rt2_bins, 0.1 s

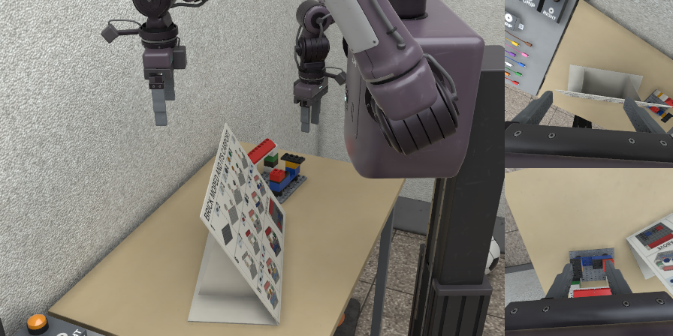R 171 -418 218, 0 0 -100, 49 87 0, 49. L 483 -11 445, 0 0 -100, 0 -100 0, 110. Base. Camera 305 1059 902, 1 -87 -48, -100 -1 -1

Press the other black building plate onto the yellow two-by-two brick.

1 128 128 128 128 128 128 142 128 128 128 128 128 128 0 128 128 128
